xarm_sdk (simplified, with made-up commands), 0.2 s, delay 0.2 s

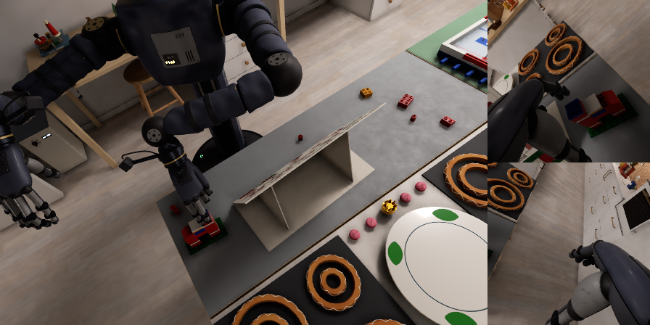R 610 -226 334, 0 0 -100, 97 25 0, 96, tips 15 -12 123, 21 106 124, 4 106 125, -13 107 122, -28 104 102. L 574 35 147, 0 0 -100, -89 -45 0, 96, tips 15 11 123, 24 -104 125, 6 -105 126, -10 -40 66, -21 -39 59. Base. Camera 893 267 796, -55 -12 -83, 4 98 -17
right.set_servo_cartesian([610.0, -226.5, 334.3, -179.8, 0.1, 104.7])
right.set_gripper_position(850)
right.move_thumb(15.0, -12.0, 123.1)
right.move_index(21.1, 105.6, 124.2)
right.move_middle(4.0, 106.3, 125.3)
right.move_ring(-12.5, 106.7, 121.6)
right.move_little(-28.2, 104.4, 102.2)
left.set_servo_cartesian([574.2, 34.7, 146.7, -179.9, 0.1, -63.1])
left.set_gripper_position(850)
left.move_thumb(14.9, 10.9, 123.3)
left.move_index(23.6, -103.6, 124.9)
left.move_middle(6.3, -104.5, 125.7)
left.move_ring(-10.2, -40.0, 65.9)
left.move_little(-21.3, -39.2, 59.4)
base.move(0.0, 0.0, 0.0)

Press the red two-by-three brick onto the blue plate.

right.set_servo_cartesian([609.8, -226.2, 334.5, -179.9, 0.1, 104.7])
left.set_servo_cartesian([550.4, 69.2, 196.0, -179.9, 0.1, -64.5])
left.set_gripper_position(531)
left.move_thumb(15.1, -11.5, 124.6)
left.move_index(23.5, -81.0, 125.6)
left.move_middle(6.2, -83.7, 125.1)
left.move_ring(-10.3, -39.9, 66.0)
left.move_little(-20.9, -39.2, 58.8)
